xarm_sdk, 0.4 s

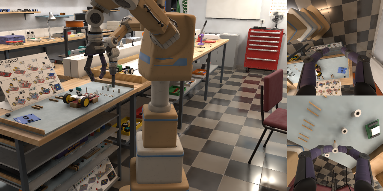R 277 -398 46, 0 0 -100, 0 -100 0, 8, tips 0 -13 129, 0 12 130. L 308 307 301, 0 0 -100, 63 78 0, 31, tips 0 24 146, 0 -23 147. Base. Camera 181 1412 588, -6 -95 -32, -100 6 2
right.set_servo_cartesian([277.0, -397.6, 45.6, -179.8, -0.2, 0.1])
right.set_gripper_position(57)
right.move_thumb(0.0, -12.9, 129.0)
right.move_index(0.0, 12.1, 130.2)
left.set_servo_cartesian([308.1, 307.2, 301.2, -179.8, 0.2, 141.3])
left.set_gripper_position(206)
left.move_thumb(0.0, 23.9, 145.8)
left.move_index(0.0, -23.3, 146.8)
base.move(0.0, 0.0, 0.0)

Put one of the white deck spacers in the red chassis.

right.set_servo_cartesian([298.8, -356.9, 110.8, -179.8, -0.1, -0.5])
right.set_gripper_position(0)
right.move_thumb(0.0, -9.7, 127.0)
right.move_index(0.0, 4.1, 126.1)
left.set_servo_cartesian([308.1, 307.0, 301.3, -179.8, 0.2, 141.3])
left.set_gripper_position(208)
left.move_index(0.0, -23.7, 147.0)
base.move(0.0, 0.1, 0.0)
